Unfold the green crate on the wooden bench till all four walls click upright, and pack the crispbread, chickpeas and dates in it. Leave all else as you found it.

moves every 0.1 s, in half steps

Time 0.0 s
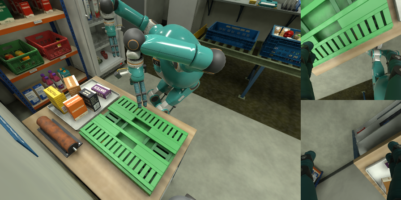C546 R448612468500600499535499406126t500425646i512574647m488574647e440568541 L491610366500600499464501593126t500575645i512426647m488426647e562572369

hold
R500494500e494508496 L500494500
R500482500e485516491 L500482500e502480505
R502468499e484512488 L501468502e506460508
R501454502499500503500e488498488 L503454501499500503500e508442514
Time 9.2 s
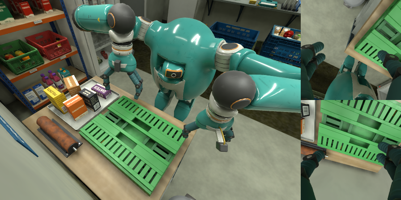C546 R479591348491599490596506474097t500441646i512556647m488556647e438552410 L548602308512598514401510510097t500559646i512444647m488444647e612562315

R492526482492464508500t500498500i500497500m500497500 L449500533506468493500t500502500i500503500m500503500e457484492
R491528480491464510500t500511501i500486500m500486500 L452502534508468492500t500489501i500513500m500513500e453486492
R492528482491464510500t500502500i500499500m500499500 L452504534508468492500t500498500i500502500m500502500
R492530482493464510500t500506500i500496500m500496500 L451508532507468490500t500495500i500503500m500503500
R492524482491464508500t500498499i500505500m500505500 L451506532507470490500t500502499i500495500m500495500
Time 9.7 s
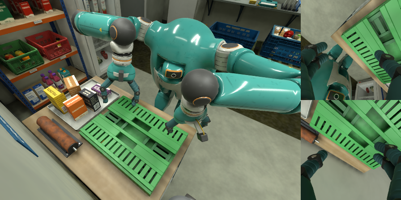C546 R476598342488597480599514507085t500448646i512550647m488550647e436555410 L535603317513596524403518481086t500553646i512450647m488450647e600560313

R492528482491464508500 L452512534508468492500
R490530482493464510500 L450516535506468493500
R492530482493464510500 L449520533508468492500
R492530482493466510500 L451522532508468492500
R492532482491464510500 L452528534507468490500
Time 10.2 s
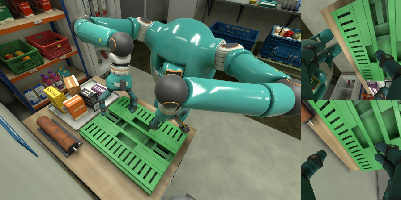C546 R474607336488594468588525541089t500446646i512552647m488552647e433561411 L520608328512593535416528453090t500554646i512447647m488447647e588562312

R492532482491464510500 L452530534505468491500
R490534482492464508500 L452532534506468493500
R490532482492464508500 L451532532508470492500
R492532482493466510500 L458530529508472492500
R493530484493470510500 L467524523505478496500
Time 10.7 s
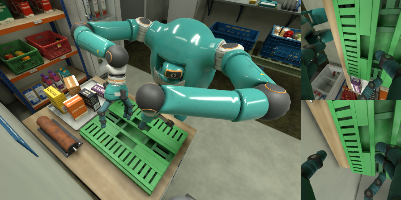C546 R471616331492591459567536565089t500446646i512553647m488553647e430568414 L507616337509590543435537434090t500554646i512447647m488447647e578567312

R496520491495482504500 L481512513502488499500
R498506496498494501500 L493504505500496500500
hold
L500500500500500500500
R500504500500500500500 L502504499
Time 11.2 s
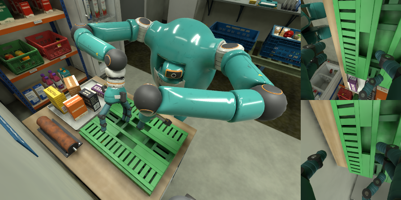C546 R471617330493590457563538568089t500446646i512553647m488553647e429570414 L506617338507590543437538432090t500554646i512447647m488447647e576567312

R502524499 L505522502e506502499
R503546497 L506542504
R505564496 L507560506
R505574496 L508572508
R503566497 L504564505
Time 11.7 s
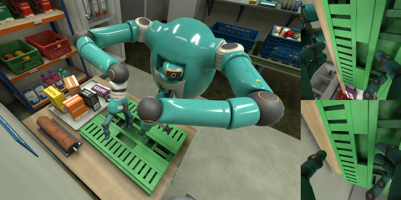C546 R472632329493590457563538568089t500446646i512553647m488553647e429577413 L507632339508590543437538432090t500554646i512447647m488447647e577572311

R501550497 L502550504
R500544500 L501542502
R497538499 L502538504
R494528492 L506530508
R490516487 L510516513
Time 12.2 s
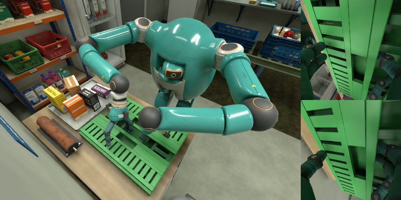C546 R471642328493590457563538568089t500446646i512553647m488553647e430583413 L508641341507590543437538432090t500555646i512447647m488447647e577578311

R489498485 L511498515
R489482485 L509482516
R492460486501500497500m500499500 L507462516498500501500t500496500
R493448488503500497500m500497500 L506448519496500502500
R491438480504498498500m500496500 L507438525497500503500t500493501
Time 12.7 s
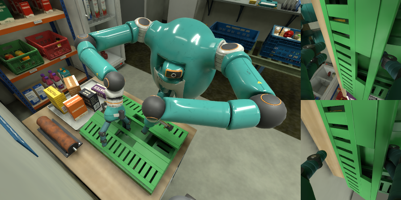C546 R468634325494591458563536569091t500446646i512554647m488555646e430580412 L510633345506591541437536431093t500557645i512447647m488447647e580574311

R487434471504498498500m500496500 L508434534t500494501
R484432459503500497500m500496500 L512432543497500503500t500495501
R480438450505500496500 L517436554496498502500
R478444444 L519444559496498502500e511458506
R475456443504498498500m500498501 L522456560497500503500e510462507
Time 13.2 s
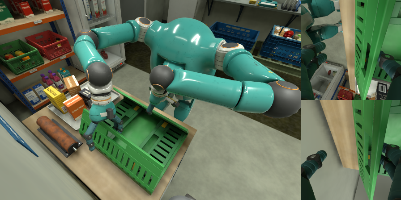C546 R464619314497592461563532571090t500446646i512553647m488553646e436573405 L514618356503592539437532429088t500552646i512447647m488447647e583564312

R472468447504498498500 L524468555497500503500
R474480455503500497500 L523478547t500500499
R477488462 L520486539498500501500
R479494468500500500500 L519494533t500501500
R481496471m500501500 L517498528t500502500
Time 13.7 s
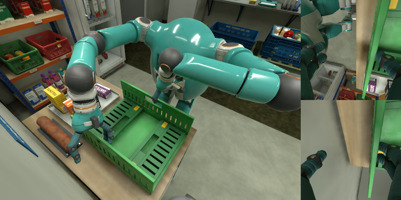C546 R457614302500593464563528572093t500446646i512556647m488556647e446571396 L520613369501593536437528428091t500555645i512447647m488447647e585559313

R482498473m500498500 L517498523
R480498474i500495500m500494500 L517500523
R481498476498502501500i500491501m500490501 L517502523502500499500t500491502
R484500483i500486502m500485502 L514502518t500485503
R490498493i500482503m500481503 L508502508t500480504
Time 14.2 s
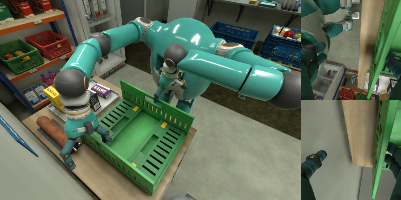C546 R455613298501594465563527573103t500446645i512566644m488566644e452571392 L522612372499594535437527427106t500570643i512447647m488447647e586557313

R501498513i500479503m500478503 L493502488t500475504
R514496531i500477503m500475503e455492531 L480502469t500472503
R519496538i500479501m500478501 L478500464t500475502
R520496535i500486500m500484500 L480498469t500482500
R514500522i500498500m500494500 L487500481
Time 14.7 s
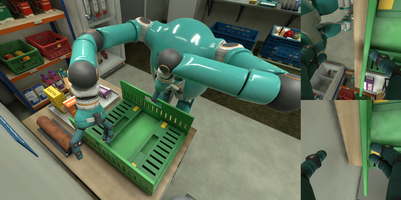C546 R459612305499593463563529572078t500446646i512541647m488540646e444569398 L518612365501593536437529428077t500541646i512447647m488447647e585559313

Ri500508500m500508500 L494502492t500505500
Ri500511500m500512500 Lt500513500
Rm500511500 Lt500514500
Ri500505500m500507500 Lt500509499
hold
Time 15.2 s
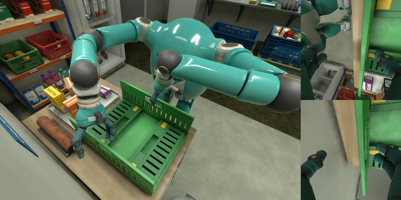C546 R460613306499593464563529572089t500446646i512552647m488552647e443570399 L517612365501593536437529428089t500553646i512447647m488447647e584559313

R502500504500502500500 L500500496500502500500
R505500522501512502500 L496500476500512500500
R510502544499524503500 L490502452501524497500
R517502558497532503500 L488504438503532497500
R517502564499536503500 L487504431501536497500
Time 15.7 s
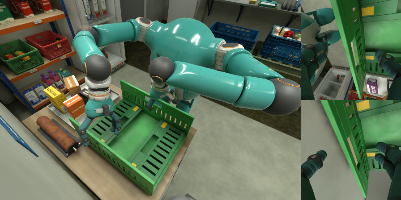C546 R462613316491593463575531558089t500446646i512553647m488553647e438568404 L515613354510593537425531441090t500554645i512447647m488447647e582562312

R517504563500536504500 L488506433499538498500e470508502
R514508557502536504500 L489510439498538496500e467506504
R510512552501538502500 L490514443498538496500
R509518546501538502500 L490520448498538496500
R509522540503538503500 L491524454497536499500
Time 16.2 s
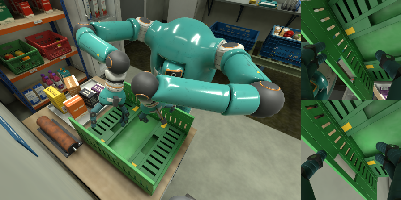C546 R465616330476592469590533530089t500446646i512553647m488553647e435566408 L513616338524592530411533470090t500554645i512447647m488447647e574565313

R509524535503538503500 L490526458497538499500
R507528532503538501500 L491530465497538499500e468498507
R507532530504538500500e510506487 L490532467496538500500e473490508
R506534528504538500500e511506486 L491534469496538502500e475500507
R508536527503538501500 L491538469496536502500e475504507
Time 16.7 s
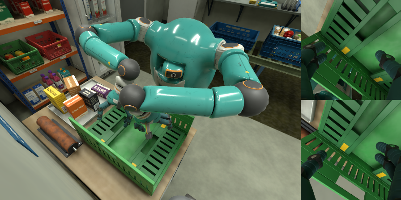C546 R467624339466592482594534497089t500446646i512553647m488553647e437568405 L510624329534592518406534502090t500554645i512447647m488447647e566567314

R508546529503536501500 L489544470496536502500e475500509
R508552527504534498500 L488550473496534502500e476508506
R504552520502524499500 L492552482496524502500
R504554509502512499500 L496554491498514501500
R503550503 L498550496
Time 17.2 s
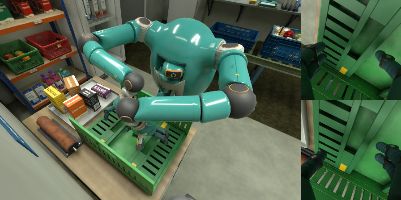C546 R469638344464593492591534478089t500446646i512553647m488553647e438575403 L508638323536593508409534523090t500554645i512447647m488447647e561570316

R499548503500502500500 L502548499
R493534505 L505534498
R490520507 L512522493
R486500508 L515500489
R484486509 L518486490t500497501
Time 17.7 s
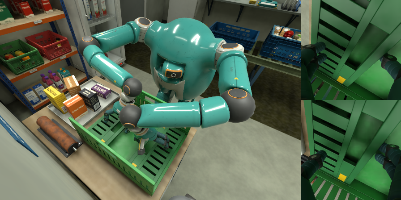C546 R466644346464593492591533477090t500446646i512554647m488553647e437579404 L510644322536593508409533523095t500559645i512447647m488447647e562574315

R487468506 L516468491
R489454505 L516454491t500493501
R484444507i500493501 L519442489t500490501
R474438511i500492501 L527438486t500489501
R468432516i500493500 L535432480t500489501
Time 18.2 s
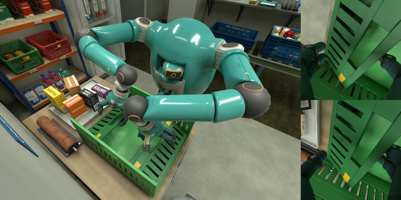C546 R461630348464593492591534477090t500446646i512554647m488553647e434573408 L515630319536593508408533523089t500553645i512447647m488447647e567568314

R459430522i500494500e477454538 L543430474t500493501e541446499
R451436528 L551434471e547440503
R444442531 L556440469499500498500
R443456534 L555454467t500499500
R446464530i500499500 L553464466t500501500e548468505
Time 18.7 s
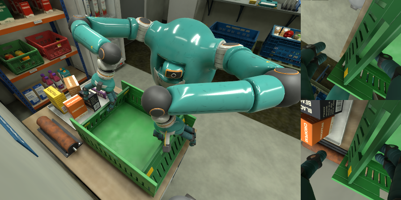C546 R448615356464593491591534477089t500446646i512551646m488553647e426564420 L529615311536593508409534523085t500549646i512447647m488447647e581556314

R451476528 L548476470t500502500e543468508
R459486527 L542484475t500503500
R467494523i500501500 L534494478
R470494517i500502500 L528496479t500503499
R472498517 L525498482
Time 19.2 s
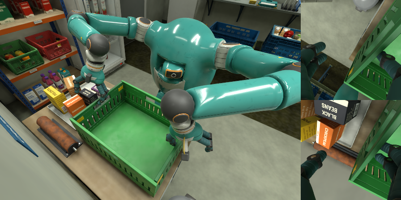C546 R438612362464593491591533477093t500446646i512560645m488553647e422562431 L539612305536593508409533523093t500558645i512447647m488447647e590552315

R474500520 L525500482
R474502520i500489502 L526500480t500494501
R473502518i500484503 L526502480t500490502
R479502516i500479504m500494501 L519502483t500484503
R489502509i500473504m500490501 L509502490t500477504
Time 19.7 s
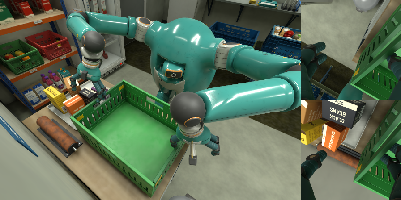C546 R435611364465593490592532476103t500446645i512572643m488562645e420562436 L542611303535593508409532525108t500572642i512447647m488447647e594552315

R510498493i500468504m500487501 L489496505t500472504
R530492478i500464504m500486501 L469490520t500469504
R535486471i500466502m500489501 L462488528t500470502
R534488474i500474500m500499500 L466488526t500479500
R522494486m500503500e514490477 L479494516
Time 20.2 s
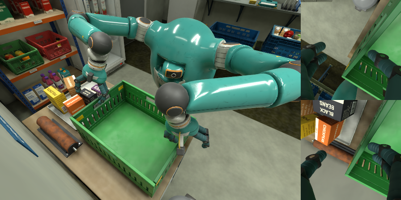C546 R442609359464593492591534477079t500446646i512535646m488549647e423561427 L535609308536593508409534523074t500538646i512447647m488447647e587552315

Ri500503500m500505500 L490498507t500508500
Ri500516501 Lt500515500
Ri500519500 Lt500515500
Lt500509500
Ri500507499
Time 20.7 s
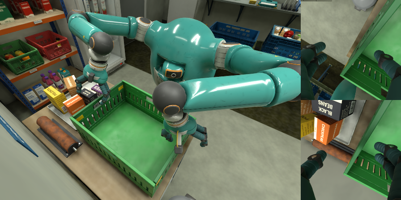C546 R443609359464593492591534477088t500446646i512551647m488553647e424560427 L534609308536593508409534523089t500553646i512447647m488447647e586551315

Lt500502500
R498496501t500506500i500496500m500495500 L500496500e500488504
R493478505502496499500 L500480500e500476509
R486460513504490498500 L502458499e501466513
R467460530505480496500t500504500i500497500e498488516 L510444493e504454520
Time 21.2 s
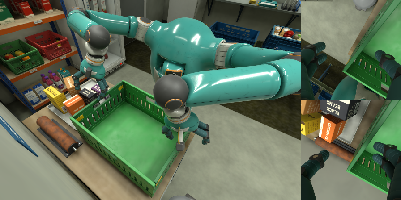C546 R441603361465593492593533483079t500452646i512548647m488548647e424558429 L534603308536593508409534523090t500554646i512447647m488447647e586547317

R452466545506472493500t500513499i500490500m500491500e476492570 L520438485e511446526
R443480554508468492500t500500501i500497500m500497500e473494584 L529442476e519452524
R443484554508466492500t500509500i500491500m500490500 L536448473e525460522
R445496553509466492500t500493500i500505500m500503500 L538464472e524474516
R444498551509466492500i500505500 L530476478e517486510
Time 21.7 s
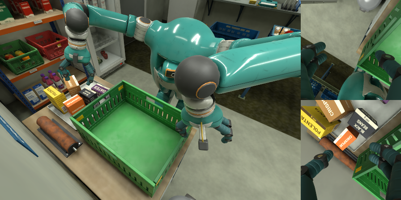C546 R426599375475596489595526514068t500457646i512542647m488542647e418557449 L543590302536593508409533523090t500554646i512447647m488447647e591536322

R444498551509466492500 L514486487e509494505
R443504554510466493500 L505496496e503496503
R444506551508468494500
R446514550508468492500m500501500
R446526550508468492500
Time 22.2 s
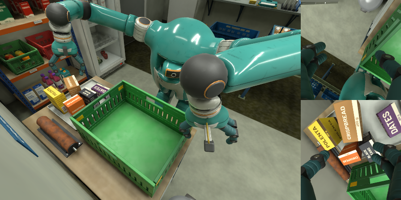C546 R411601389485598491588518544078t500452645i512547647m488546647e417559466 L544589301536593508409534523090t500554646i512447647m488447647e592535323

R450536546508470494500
R467542530505480498500
R484540514504490498500
R497524503
hold
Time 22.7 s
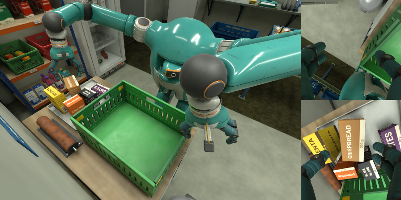C546 R405610395489599493582513556078t500452645i512547647m488547647e417562473 L544589301536593508409534523090t500554646i512447647m488447647e592535323

hold
R498502501
R496520502
R495542502
R496554502
R498554501
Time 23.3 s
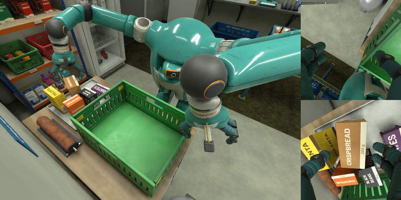C546 R404618395488599493582514555078t500452645i512547647m488547647e417564474 L544589301536593508409534523090t500554646i512447647m488447647e592535323

R500550500
R500544500
R500526500
hold
hold
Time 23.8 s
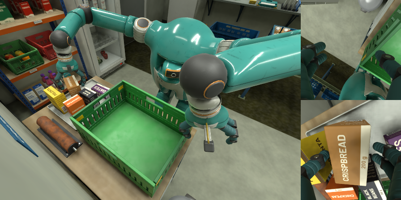C546 R404626395488599493582514555078t500452645i512547647m488547647e416566474 L544589301536593508409534523090t500554646i512447647m488447647e592535323

R500500500t500504500i500496500m500496500
Rt500505500i500495500m500495500
Ri500495500
Rt500505500i500495500m500495500
Rt500505500i500495500m500495500
Ri500495500m500495500
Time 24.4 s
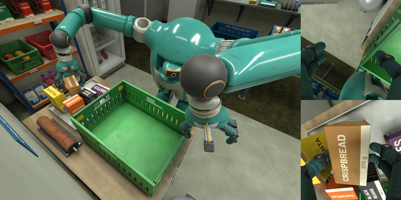C546 R404627395488599493582514555067t500458645i512541647m488541647e416566474 L544589301536593508409534523090t500554646i512447647m488447647e592535323

Rt500505500i500495500m500495500
Rt500505500i500495500m500495500
Rt500505500i500495500m500495500
Rt500505500i500495500m500495500
Rt500501500i500499500m500499500
Rt500505499i500497499m500496499
Rt500509498i500493499m500493499
Rt500511498i500491499m500491499
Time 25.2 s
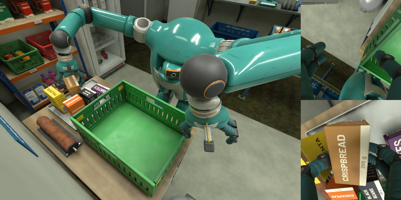C546 R404626395488599493582514555054t500464645i512535647m488535647e416566474 L544589301536593508409534523090t500554646i512447647m488447647e592535323

R500496500
R500474500t500511498i500491498m500490498
R500446500e503478501
R500416500t500511498i500491498e508472499
R500396500e506472493
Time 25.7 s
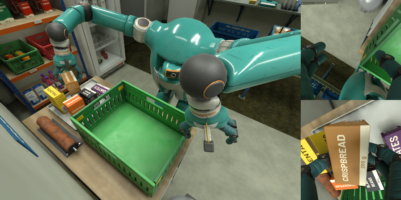C546 R404616395488599493582514555051t500465645i512534646m488534647e417563474 L544589301536593508409534523090t500554646i512447647m488447647e592535323

R500388500e505472487
R499390498
R499400498
R500414500
R502446499
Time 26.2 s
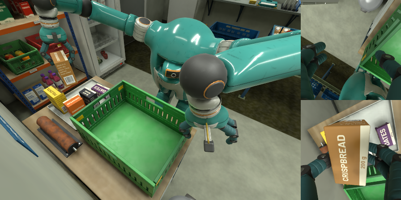C546 R404589395489599492582514555051t500465645i512534646m488534647e418556469 L544589301536593508409534523090t500554646i512447647m488447647e592535323

hold
hold
hold
hold
R500498500
R500484500
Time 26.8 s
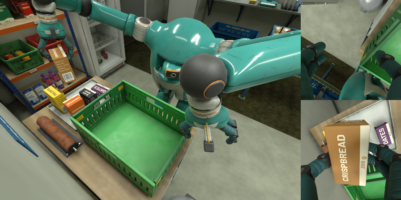C546 R404587395489599493582514555051t500465645i512534646m488534647e418556469 L544589301536593508409534523090t500554646i512447647m488447647e592535323

R500460500
R503432497
R508414492500498500500e511464471
R526424474500494500500e517452464
R552462444500490500500e519452454
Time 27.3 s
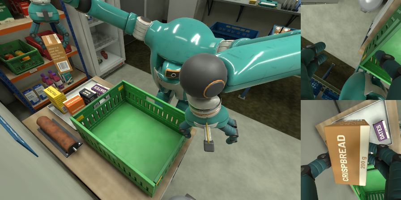C546 R407570393489599492581514557051t500465645i512534646m488534647e420548462 L544589301536593508409534523090t500554646i512447647m488447647e592535323

R572492425501488502500e518462442
R578498418500486500500e518472437
R578500420500486500500
R575500421498486501500
R577500421498486501500
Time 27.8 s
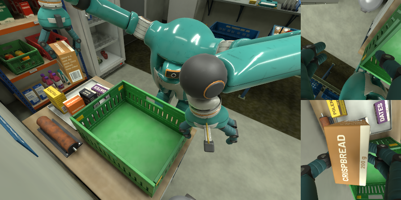C546 R426569371489599491573514567051t500465645i512534646m488534647e425542444 L544589301536593508409534523090t500554646i512447647m488447647e592535323

R576500419499486498500
R576498419499486498500e537490420
R577498421500486500500e545486423
R577498421500486500500e551488423
R577498421498486501500e556492423
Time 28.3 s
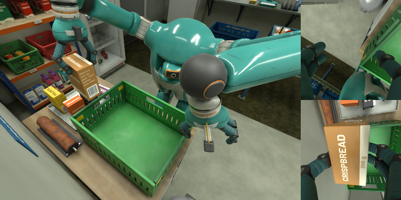C546 R445569351491599490565513575051t500465645i512534646m488534647e436539422 L544589301536593508409534523090t500554646i512447647m488447647e592535323

R563522435498488501500e538510442
R536562462e506526469
R512592484499498498500e482538493
R503606497e470546502
R501606502e470544507
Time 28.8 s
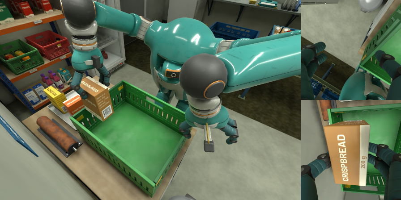C546 R456586339492599489560514579051t500465645i512534646m488534647e437546414 L544589301536593508409534523090t500554646i512447647m488447647e592535323

R501610502
R500606500
R501608502
R501600502
R501584502
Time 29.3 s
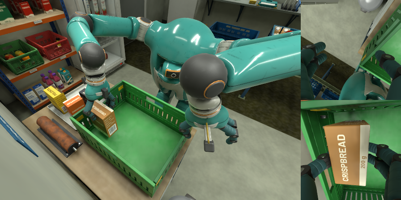C546 R456616339492599489560514579051t500465645i512534646m488534647e431560414 L544589301536593508409534523090t500554646i512447647m488447647e592535323

R500564500
R500544500
R500526500
hold
hold
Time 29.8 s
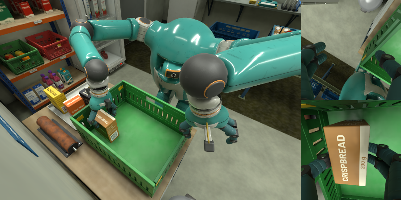C546 R456626339492599489560514579051t500465645i512534646m488533646e430566414 L544589301536593508409534523090t500554646i512447647m488447647e592535323

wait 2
Rt500506499i500496499m500496499
R500500500t500499500i500500501m500500501
R500498500t500498500i500501500m500501500
R500494500t500497500i500503500m500503500
R500474500t500497500i500504500m500504500
R500448500t500493500i500508500m500508500
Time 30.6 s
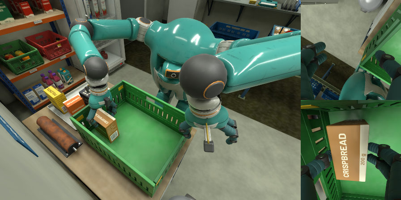C546 R456624339492599489560514579057t500462645i512536646m488536647e430565414 L544589301536593508409534523090t500554646i512447647m488447647e592535323

R500428500i500506500
R500418500
R500414500i500502500
R498414501e514456503
R495422502500504500500
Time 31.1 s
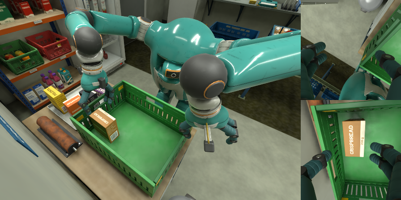C546 R456600339492599489560514579070t500456645i512542646m488543647e433555414 L544589301536593508409534523090t500554646i512447647m488447647e592535323

R488436507497512499500
R480464515497524497500
R472488521497532497500
R468500523497536497500
R468500523496536495500
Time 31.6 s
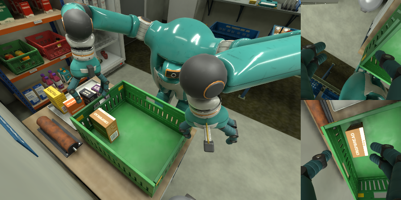C546 R450594344491599488578514561070t500456645i512543646m488543647e431551420 L544589301536593508409534523090t500554646i512447647m488447647e592535323

R470500522496536495500
R468500523496536495500e483496531
R468502523497536497500e487492530
R468500523497536497500
R470498522494536496500
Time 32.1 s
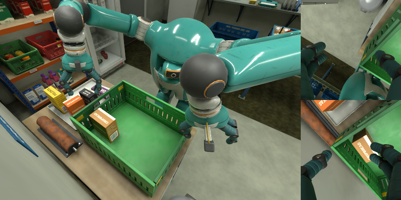C546 R441594350491599486594513530070t500456645i512543646m488543647e427550428 L544589301536593508409534523090t500554646i512447647m488447647e592535323

R470500522494536496500
R468500523497536497500
R468500523497536497500
R468502523496536495500
R470500522496534495500
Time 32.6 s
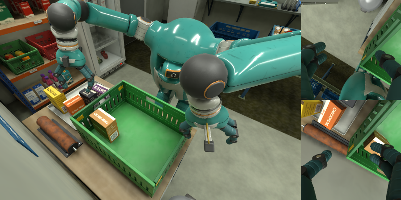C546 R433594356490598485599510496070t500456645i512543646m488543647e423551436 L544589301536593508409534523090t500554646i512447647m488447647e592535323

R470500522496534495500
R470500522497536497500
R468500523497536497500e494492531
R468500523494536496500e494494531
R468498523494536496500
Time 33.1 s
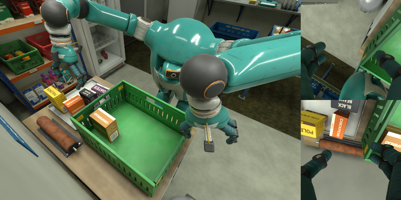C546 R424594363488598484593505463070t500456645i512543646m488543647e421550444 L544589301536593508409534523090t500554646i512447647m488447647e592535323

R470500522496536495500
R470500522497536497500
R470504522497534497500
R476522519497528497500
R483544512497520497500
